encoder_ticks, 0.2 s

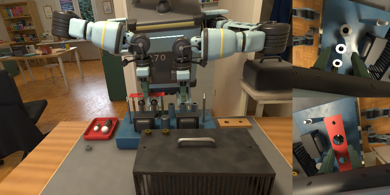R joints 136 28 -109 126 99 -72 4, 365 -88 377, 0 0 -100, -100 0 0, 33. L joints 114 27 -91 124 87 -90 7, 365 67 355, 0 1 -100, 100 -1 0, 50. Torso joints 412. Base. Camera 1102 20 691, -90 -14 -41, -11 99 -9
3591,2366,805,3482,3171,1226,2093,33,3344,2351,1009,3456,3037,1029,2124,50,412,0,0,2048

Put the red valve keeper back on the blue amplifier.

3585,2364,801,3482,3163,1230,2095,23,3344,2351,1009,3456,3037,1029,2124,50,412,0,0,2048
